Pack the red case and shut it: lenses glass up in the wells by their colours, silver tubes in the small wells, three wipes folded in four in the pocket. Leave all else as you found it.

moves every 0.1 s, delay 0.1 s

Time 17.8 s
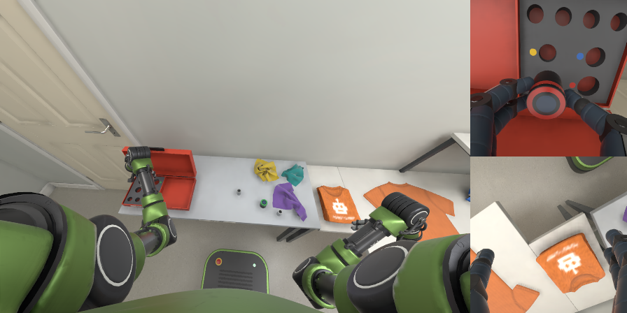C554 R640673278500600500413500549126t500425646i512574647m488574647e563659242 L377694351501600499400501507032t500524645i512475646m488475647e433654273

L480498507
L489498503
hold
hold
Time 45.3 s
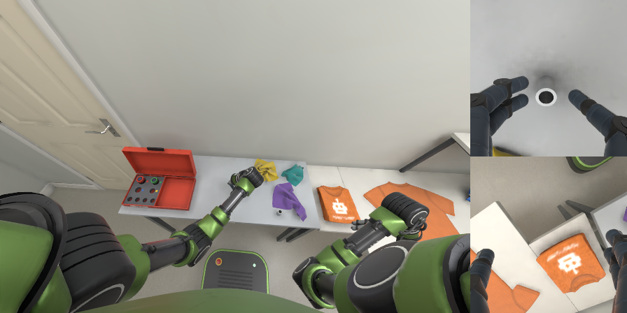C553 R639670281500600500413500549126t500425646i512574647m488574647e562656245 L503710344500600500413500549046t500532645i512468647m488469646e463652269

hold
hold
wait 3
L498500500
hold
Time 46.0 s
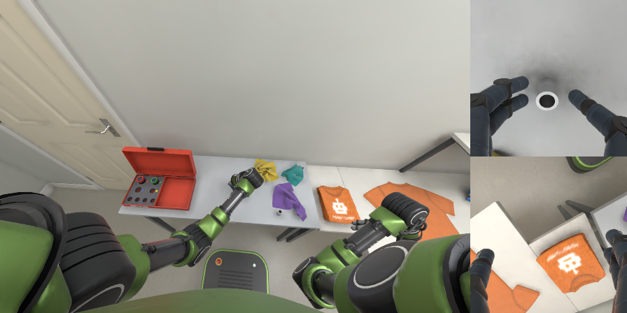C554 R642672278500600500413500549126t500425646i512574647m488574647e565657242 L507712342500600501413500550046t500532645i512468647m488469646e466654267

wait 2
Lt500497500i500505499m500504500
Lt500496500
Li500505500m500504501
Lt500496500i500504500m500504500
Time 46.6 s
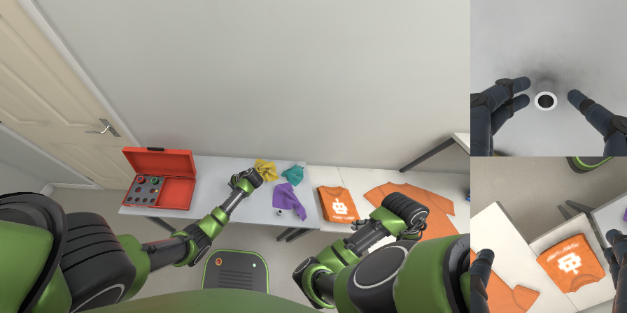C554 R642672278500600500413500549126t500425646i512574647m488574647e565657242 L507712342500600501413500550040t500530645i512472646m488472646e466654267

Lt500496500i500504500m500505500
Lt500496500i500505500m500505500
Lt500496500i500505500m500505500
Lt500496500i500505500m500505500
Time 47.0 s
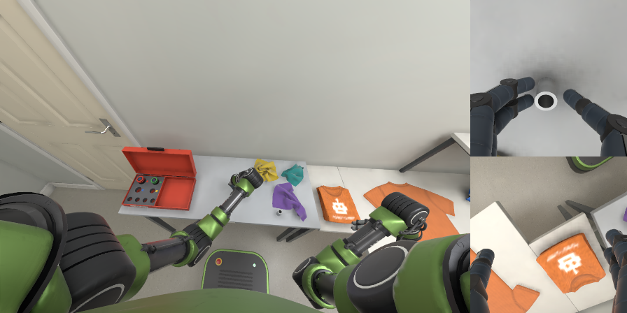C554 R642672278500600500413500549126t500425646i512574647m488574647e565657242 L507712342500600501413500550032t500526645i512476646m488476647e466654267

Lt500496500i500505500m500505500
Lt500496500i500505500m500505500
Lt500496500i500505500m500505500
Lt500496500i500505500m500505500
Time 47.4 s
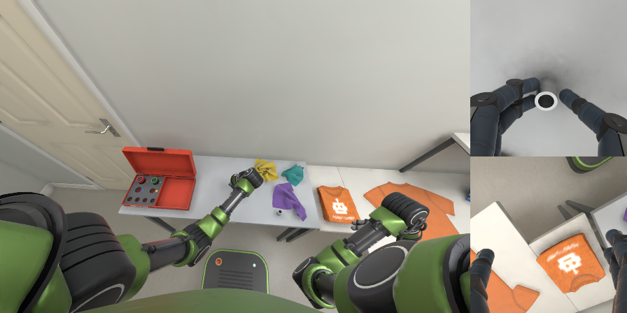C554 R642672278500600500413500549126t500425646i512574647m488574647e565657242 L507712342500600501413500550020t500520645i512483647m488483647e466654267

Lt500496500i500505500m500505500
Lt500498499i500502499m500502499
Lt500493497i500505497m500506497
Lt500487495i500509496m500510496
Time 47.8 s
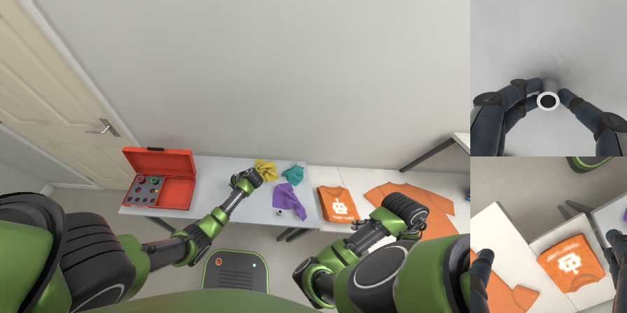C554 R642672278500600500413500549126t500425646i512574647m488574647e565657242 L507712342500600501413500550016t500519645i512485647m488485647e466654267

Lt500486495i500510496m500511496
Lt500487495m500511496
Li500510497
hold
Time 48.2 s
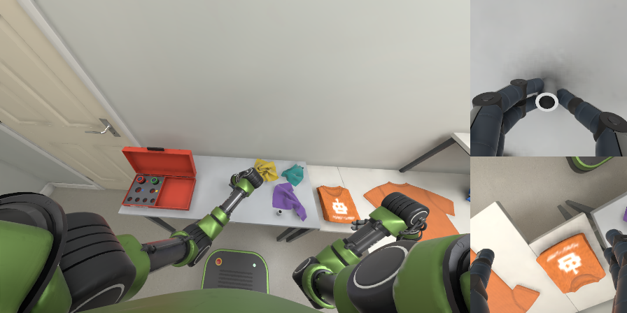C554 R642672278500600500413500549126t500425646i512574647m488574647e565657242 L507712342500600501413500550014t500517644i512486646m488485646e466654267

Lm500512495
hold
L499498499
L499492499
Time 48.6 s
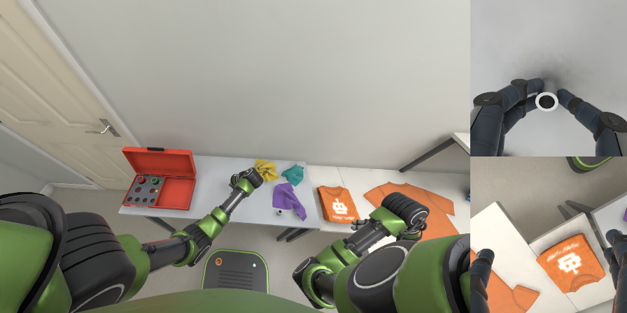C554 R642672278500600500413500549126t500425646i512574647m488574647e565657242 L507712342500600501413500550013t500517644i512486646m488485646e466654267

L498483499
L497472499
L493464498
L480466497500498500500
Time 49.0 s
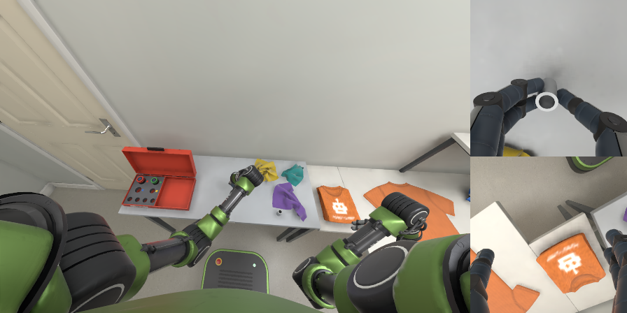C553 R639670281500600500413500549126t500425646i512574647m488574647e562656245 L502702344500600501413500549013t500517644i512486646m488485646e462652269

L465474495499496500500
L452485493499494500500
L446493492500494500500
L445498492500494501500
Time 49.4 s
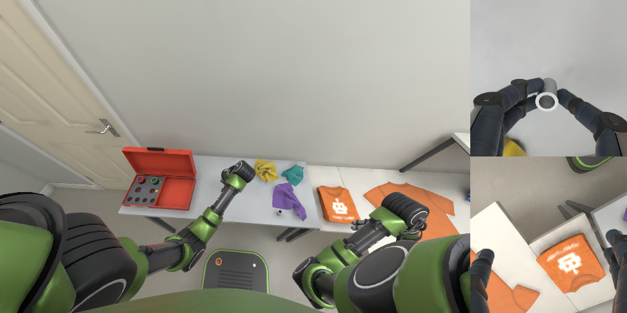C554 R642672278500600500413500549126t500425646i512574647m488574647e565657242 L491697340501600500410501544013t500517644i512486646m488485646e458656261

L445499492500494501500
L445499493500494501500
L445499493500494500500
L445498493500493500500
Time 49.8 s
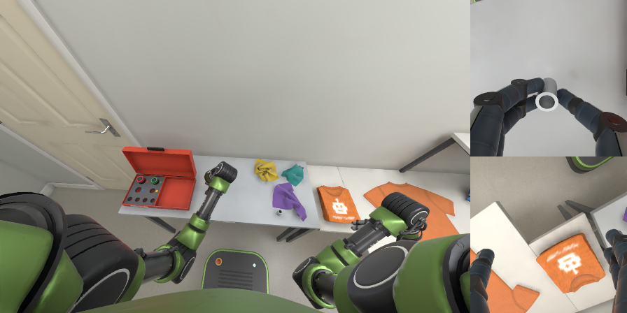C554 R635671281500600500413500550126t500425646i512574647m488574647e558657246 L465696341500600500408500538013t500517644i512487646m488485646e445657258

L445498492500493500500
L445499492500494501500
L445499492501494501500
L445499493501494501500
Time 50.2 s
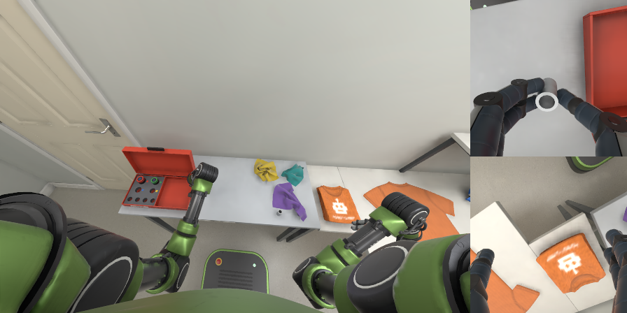C554 R635671281500600500413500550126t500425646i512574647m488574647e558657246 L446696339501600500405501530013t500517644i512487646m488485646e442657251

L445499493500494501500
L445499494500495501500
L445500495500496501500
L445500495500496501500
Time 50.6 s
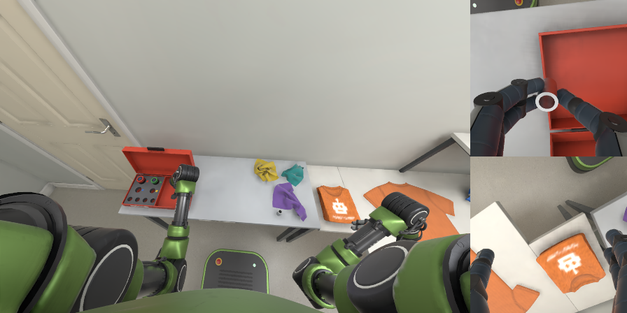C554 R635671281500600500413500550126t500425646i512574647m488574647e558657246 L426695337501600500403501524013t500517644i512487646m488485646e442657248

L444500495500495501500
L445500496500495501500
L445500496501495501500
L445500496501496501500
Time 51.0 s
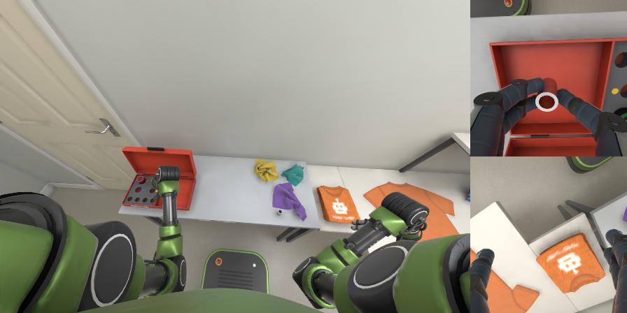C554 R635671281500600500413500550126t500425646i512574647m488574647e558657246 L409696336501600500402501519013t500517644i512487646m488485646e442657249

L445500496500496501500
L444499496500495501500
L445500495500495501500
L444500495500495501500
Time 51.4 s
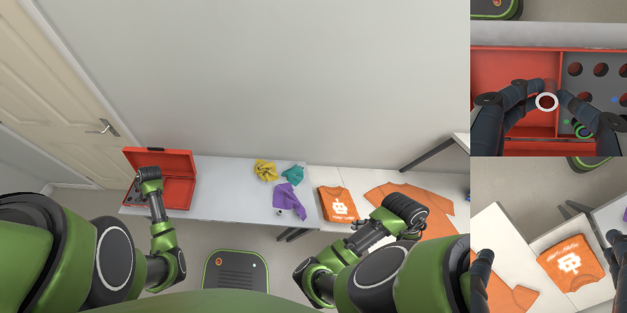C554 R635671281500600500413500550126t500425646i512574647m488574647e558657246 L389696334501600500401501513013t500517644i512487646m488485646e441657254

L447502495500495501500
L457509496
L469517497500498501500
L483520498
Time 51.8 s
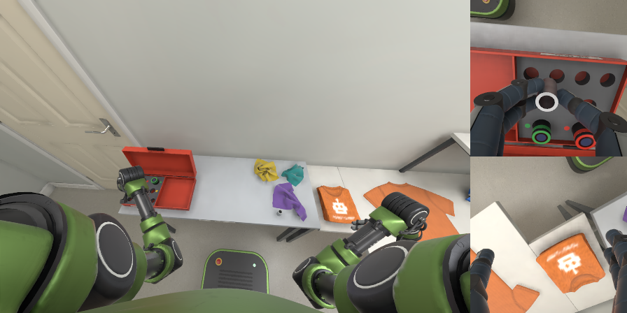C554 R635671281500600500413500550126t500425646i512574647m488574647e558657246 L370699333500600500400500508013t500517644i512487646m488485646e435656261

L493518499
L499511499
hold
hold
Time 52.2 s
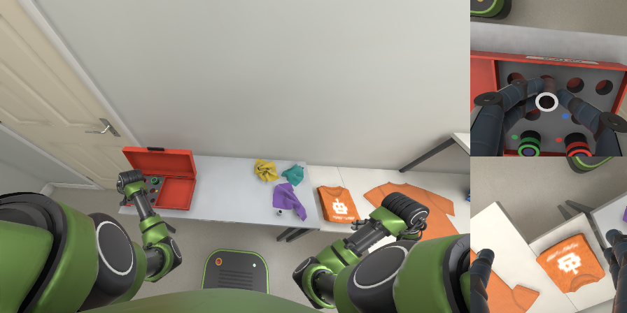C554 R635671281500600500413500550126t500425646i512574647m488574647e558657246 L368704333500600500400500508013t500517644i512487646m488485646e435656261

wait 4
L501499499
hold
hold
hold
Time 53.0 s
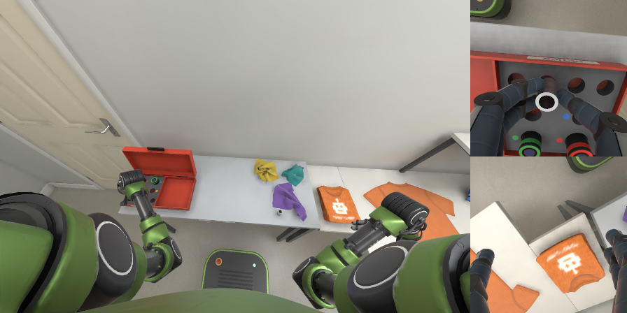C554 R635671281500600500413500550126t500425646i512574647m488574647e558657246 L369704333500600500400500508013t500517644i512487646m488485646e435656261

L500500499
hold
L501501499
L501502499
L501503499
L500504500
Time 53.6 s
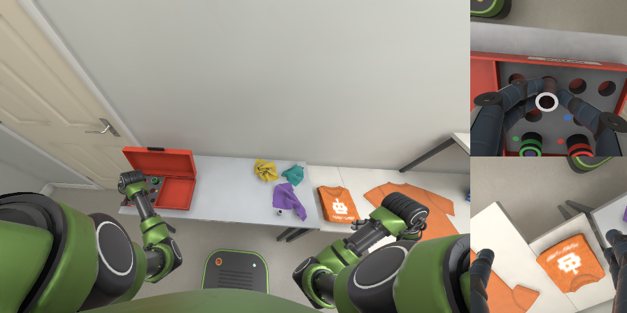C554 R635671281500600500413500550126t500425646i512574647m488574647e558657246 L369704333500600500400500508013t500517644i512487646m488485646e435656260

L500504500
L500504500
L500504499i500510496
L500505499
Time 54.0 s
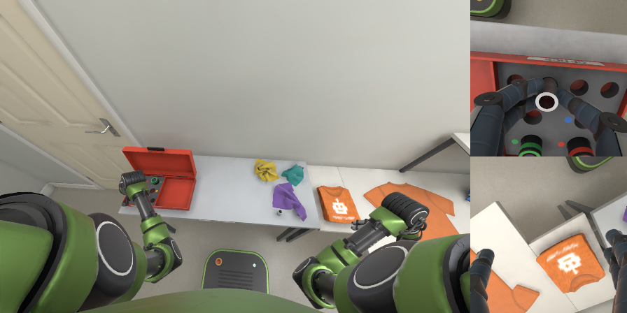C554 R635671281500600500413500550126t500425646i512574647m488574647e558657246 L369706333500600500400500508013t500517644i512487646m488485646e435656260

L500505499
L500505499
L499504499
L499504499
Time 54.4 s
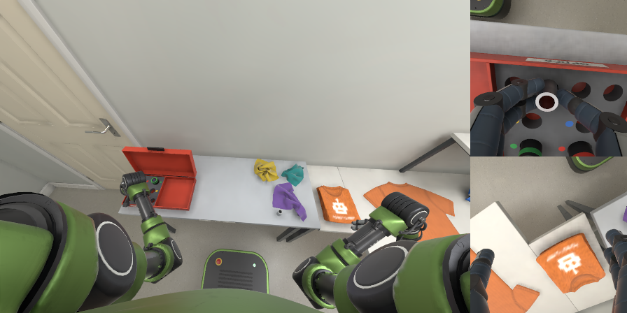C554 R635671281500600500413500550126t500425646i512574647m488574647e558657246 L369708333500600500400500508013t500517644i512487646m488485646e435656260

L499504499
L500505499
L500505499
L500504499
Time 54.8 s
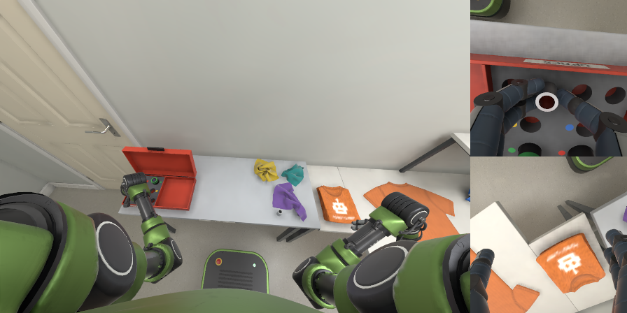C554 R635671281500600500413500550126t500425646i512574647m488574647e558657246 L369710333500600500400500508013t500517644i512487646m488485646e435656260

L500499499
hold
hold
hold
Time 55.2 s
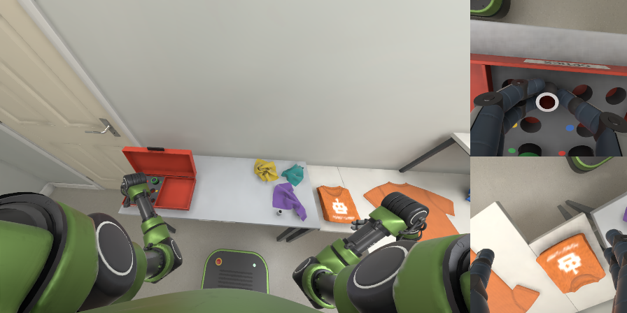C554 R635671281500600500413500550126t500425646i512574647m488574647e558657246 L369710333500600500400500508013t500517644i512487646m488486646e435656260

hold
hold
Lt500492498i500506498m500508498
Lt500498499i500502499m500502499
Lt500501500i500499500m500499500
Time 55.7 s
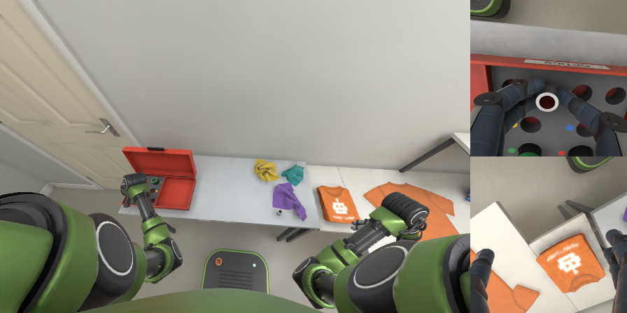C554 R635671281500600500413500550126t500425646i512574647m488574647e558657246 L369710333500600500400500508014t500518645i512487646m488485646e435656260

Lt500502500i500498500m500498500
Lt500503500i500497500m500497500
Lt500505500i500493500m500494500
Lt500508500i500489500m500490500
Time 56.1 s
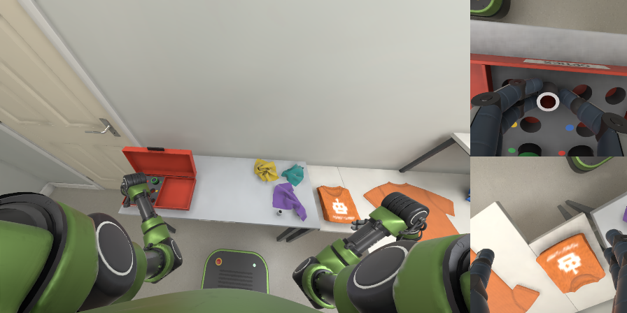C554 R635671281500600500413500550126t500425646i512574647m488574647e558657246 L369710333500600500400500508022t500521645i512483646m488482646e435656260

L500500499t500505500i500491500m500492500
Lm500496500
hold
Lm500499500
Lt500501501
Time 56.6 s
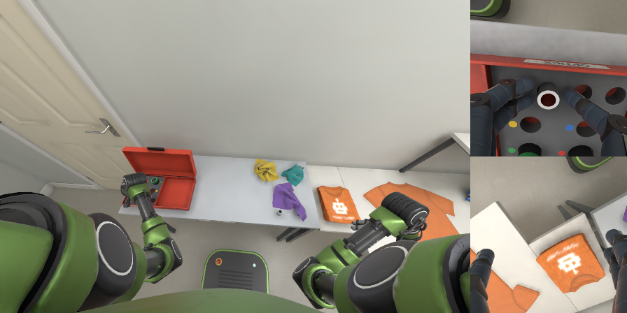C554 R635671281500600500413500550126t500425646i512574647m488574647e558657246 L369710333500600500400500508035t500526645i512474646m488474646e435656260

Lm500499501
Lm500499501
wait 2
L500493499t500505500i500496501m500495500
L500484499t500506500m500494500
L502471500t500504500m500496500
L508465500t500501500m500499500
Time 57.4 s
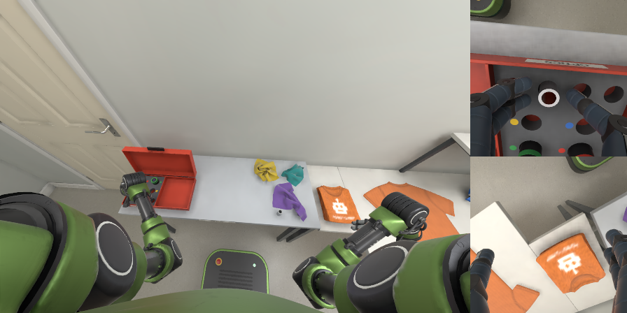C554 R635671281500600500413500550126t500425646i512574647m488574647e558657246 L369707333500600500400500508042t500530646i512472647m488471647e435656260

L523469500501502500500t500499500
L539479499500504500500
L550489499500505500500
L554494499500505499500
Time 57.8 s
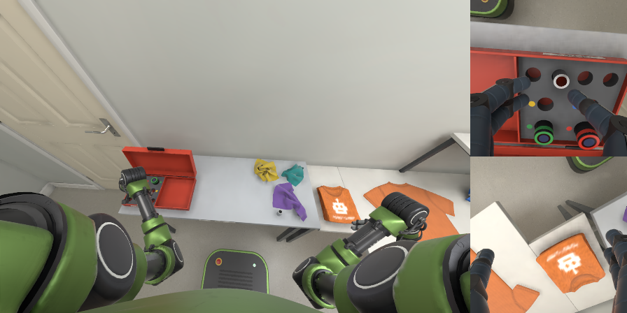C554 R635671281500600500413500550126t500425646i512574647m488574647e559657246 L378696333499600500401499511044t500531646i512471647m488470647e439657256

L555498499500505499500
L555498500500505499500
L554499500500506499500
L554499499500506499500
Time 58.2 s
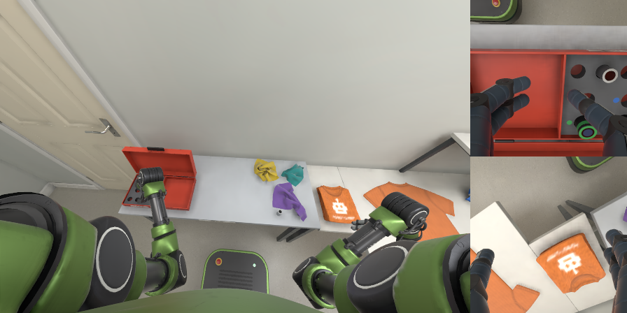C554 R635671281500600500413500550126t500425646i512574647m488574647e558657246 L398695333499600500401499517043t500531646i512471647m488470647e442657249

L555499499500505499500
L555498500500505499500
L555499500500505499500
L555499499500505499500
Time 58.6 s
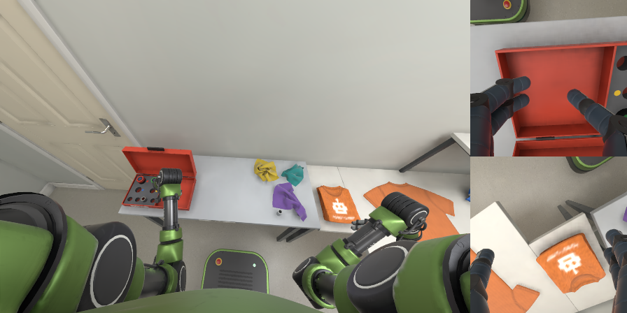C554 R635671281500600500413500550126t500425646i512574647m488574647e558657246 L418695333499600500403499524043t500531646i512471647m488470647e442657244

L554499499500505499500
L554498499500506499500
L555498500500506499500
L555499499500506499500
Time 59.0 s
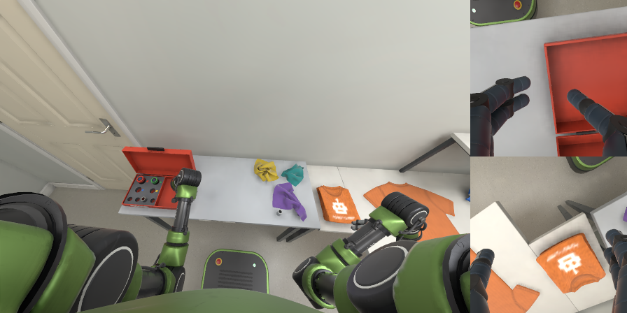C554 R635671281500600500413500550126t500425646i512574647m488574647e558657246 L435695333499600501404499529043t500531646i512471647m488470647e441657244

L555499497500506499500
L554499495499507499500
L554499493499508499500
L554499492500509499500
